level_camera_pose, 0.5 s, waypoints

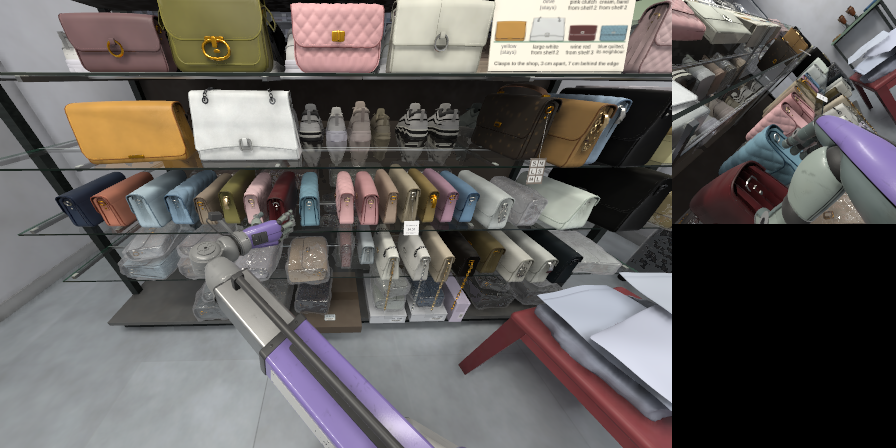R -184 354 591, 1 9 100, 100 -4 -1, 78, tips 15 1 122, 21 94 122, 4 94 123, -13 95 119, -28 92 103. Base. Head -2 33. Camera 1102, 0 55 84, 100 0 0
R454588398501509600600496499078t500500500i500500500m500500500r500500500l500500500 B500500500 E500500

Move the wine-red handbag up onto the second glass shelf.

R453589411506509599600496494072t500504500i500496501m500496500r500495500l500501500
